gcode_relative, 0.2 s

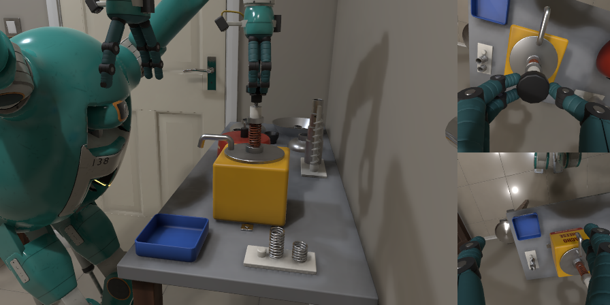R 328 -168 301, 0 -1 -100, 0 100 -1, 126, tips 0 -75 146, 12 74 147, -12 74 147. L 518 -21 275, 1 0 -100, -32 95 0, 34, tips 0 26 145, 12 -25 146, -12 -25 146. Camera 690 -731 368, -29 91 -31, 95 31 1

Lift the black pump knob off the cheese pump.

T2 G91 G1 X0.2 Y0.0 Z1.7 A0.0 B0.0 C0.0 S19.0
